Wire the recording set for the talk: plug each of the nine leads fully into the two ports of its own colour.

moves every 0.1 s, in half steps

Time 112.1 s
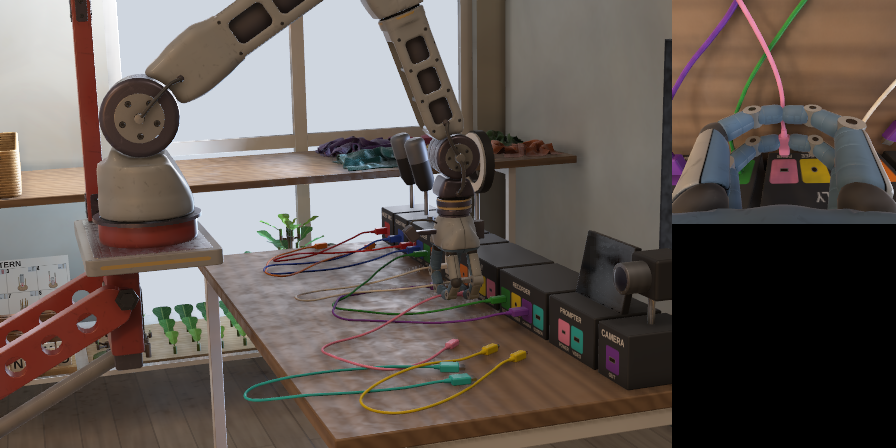C511 R548628701500600500472500596000t519493629i518505629m482512631r482488631e507479696

R512500503
R508500501i500472475r500536469
R506500500
hold
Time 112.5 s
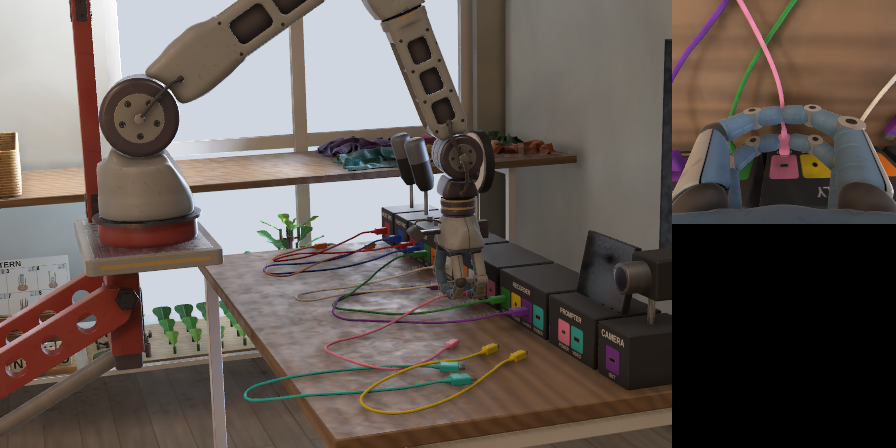C511 R550627702500600501472500596000t518493629i518505628m482512631r482488631e507480696

hold
hold
R502500500
R506500500500500496500
R510500501500500494500
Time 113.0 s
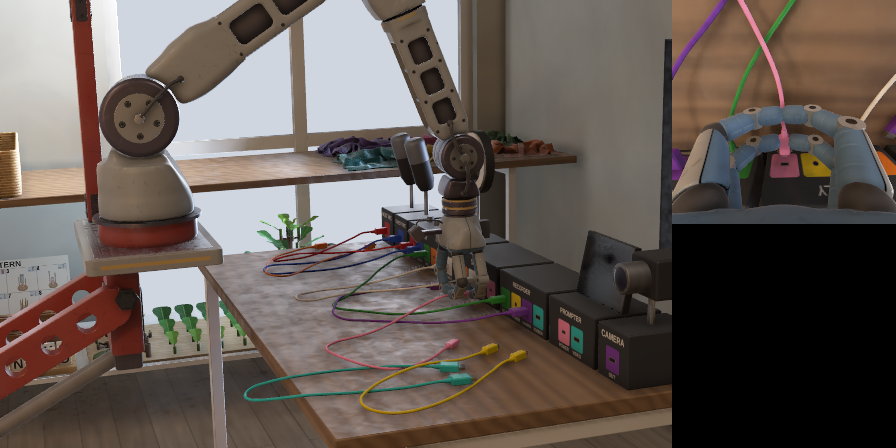C511 R551628702501600501472500596000t518493629i518505628m482512631r482488632e507480696

R510498503499500492500
R510498503
R510500503
R512500503
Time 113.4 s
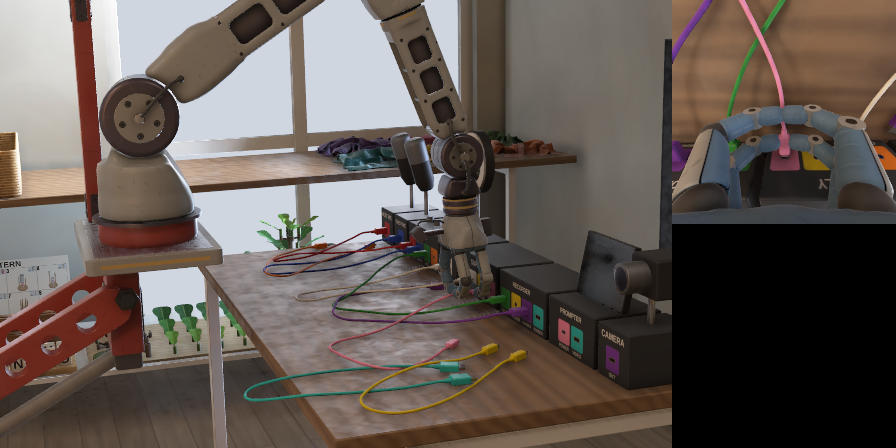C511 R553627702505600500472501596000t518493629i518505628m482512631r482488632e507480696

R512500503
R514500505
R518500505
R520500506
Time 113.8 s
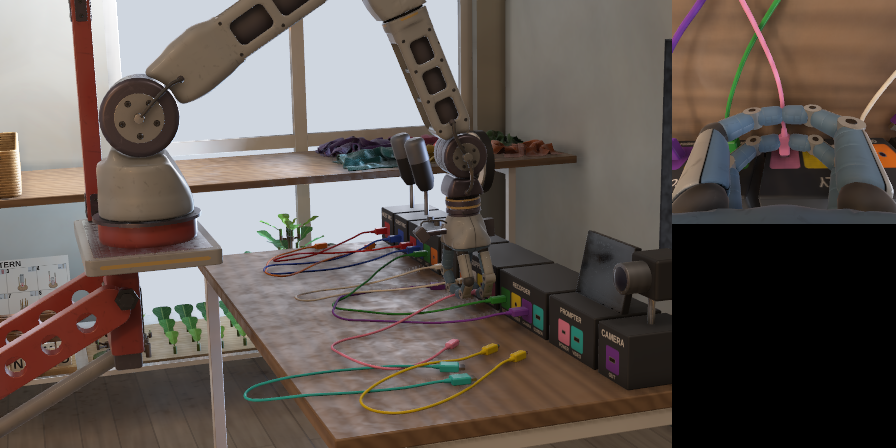C511 R554627702504600500472501596000t518493629i518505628m482512631r482489631e508480696

R522498506
R526498506r500534470
R529498508500500498500m500465470
hold
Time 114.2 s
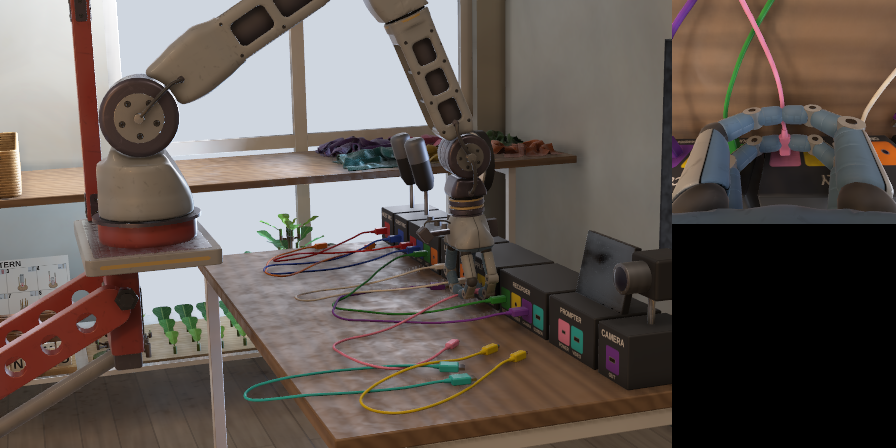C511 R555628703504600500472501596000t518493629i518505628m482511630r482490630e508481696

R500500500500500500500r500534471
hold
R502500502500500500500
hold
